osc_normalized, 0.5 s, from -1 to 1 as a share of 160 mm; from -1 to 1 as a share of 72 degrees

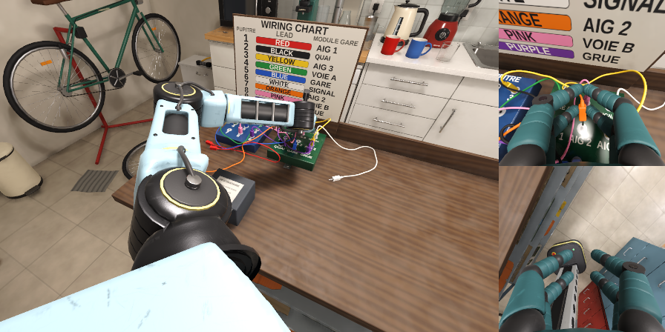R 396 -285 195, 0 0 -100, -23 -97 0, 25, tips 19 -20 131, 19 20 131, -19 20 131, -19 -20 131. L 528 625 92, 52 61 -60, 76 -65 0, 0, tips 18 8 130, 19 -5 130, -19 -11 131, -19 13 131. Base. Head 66 44. Camera 86 76 534, 29 66 -69, 92 -40 0

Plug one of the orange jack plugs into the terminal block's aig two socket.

[0.000, 0.000, 0.000, 0.000, 0.000, 0.000, 0.56, 0.000, 0.000, 0.000, 0.000, 0.000, 0.000, 0.000, 0.000, 0.000, 0.000, 0.000, 0.000, 0.000, 0.002, -0.005, 0.000, 0.000, 0.000, 1.00, 0.000, -0.092, -0.054, 0.000, 0.131, -0.095, 0.000, 0.138, -0.093, 0.000, -0.141, -0.085, 0.000, 0.000, 0.000, 0.000, 0.000]
